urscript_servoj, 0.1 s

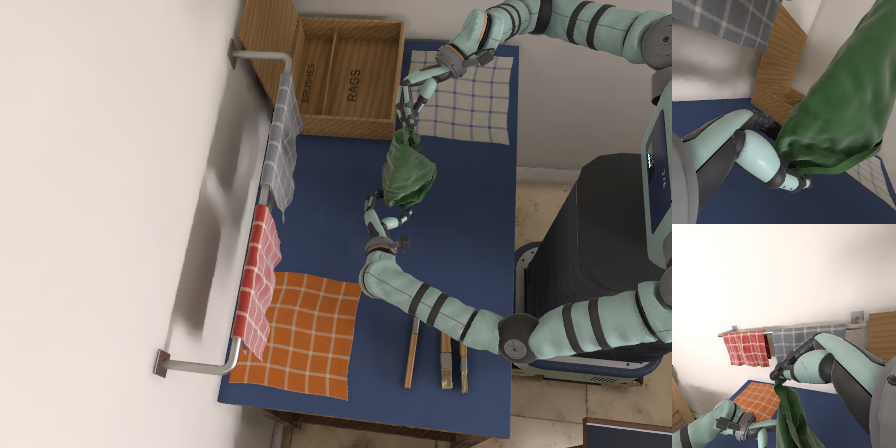R joints 56 47 -22 115 74 -62 95, 544 -53 369, 10 87 -49, 98 0 21, 0, tips 12 46 102, 18 37 103, 3 45 108. L joints 57 23 -34 52 135 -71 12, 572 -2 113, -51 -77 -38, -84 55 1, 60, tips 13 -3 104, 17 -76 105, 3 -76 105. Torso joints 236. Base. Camera 519 560 1364, 13 -37 -92, -99 -12 -9
servoj([0.9840, 0.8119, -0.3825, 2.0017, 1.2938, -1.0842, 1.6502]) # right
rq_move(255) # right
set_thumb([0.012, 0.046, 0.102]) # right
set_index([0.018, 0.037, 0.103]) # right
set_middle([0.003, 0.045, 0.108]) # right
servoj([0.9958, 0.3949, -0.6001, 0.8989, 2.3632, -1.2305, 0.2128]) # left
rq_move(65) # left
set_thumb([0.013, -0.003, 0.104]) # left
set_index([0.017, -0.076, 0.105]) # left
set_middle([0.003, -0.076, 0.105]) # left
set_torso([0.236])
set_base([0.000, 0.000, 0.0000])

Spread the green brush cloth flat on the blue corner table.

set_thumb([0.018, 0.072, 0.086]) # right
set_index([0.015, 0.019, 0.093]) # right
set_middle([0.005, 0.029, 0.099]) # right
servoj([0.9895, 0.3851, -0.6039, 0.9032, 2.3518, -1.2153, 0.2079]) # left
rq_move(63) # left
set_base([0.000, 0.000, 0.0002])
